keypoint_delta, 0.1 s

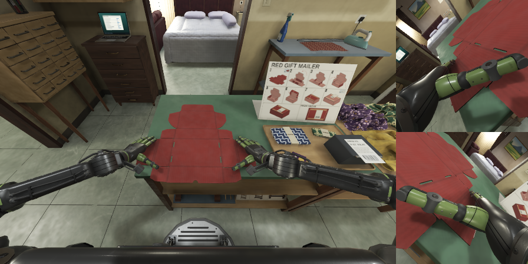R 230 564 314, -2 99 12, -25 -12 96, 96, tips 122 1 32, 27 148 91, 4 161 92, -18 147 95, -39 123 84. L -250 562 322, 3 99 13, -25 14 -96, 96, tips 122 -1 31, 28 -145 95, 6 -156 99, -18 -145 97, -39 -125 83. Base. Head 0 49. Camera 1334, 0 75 66, 100 0 0

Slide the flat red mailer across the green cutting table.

R500503500500499496500503496t500499501i500497503m500494508r502492509 L500503501498499494498504495t500501501i501500499m491502501r501501502l499500500 B500500500
